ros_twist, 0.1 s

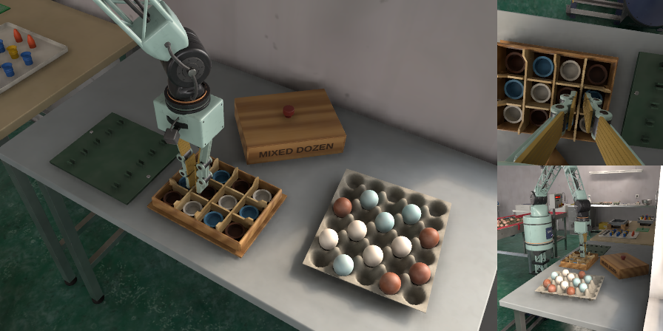R 707 -485 38, 0 0 -100, 0 100 0, 16. Base. Camera 128 -983 876, 59 36 -72, 53 -85 1

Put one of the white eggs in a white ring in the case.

twist: {linear: {x: 0.000, y: -0.010, z: 0.080}, angular: {x: 0.00, y: 0.00, z: 0.00}}
gripper: {position: 0.016}
cmd_vel: {linear: {x: 0.000, y: 0.000}, angular: {z: 0.00}}
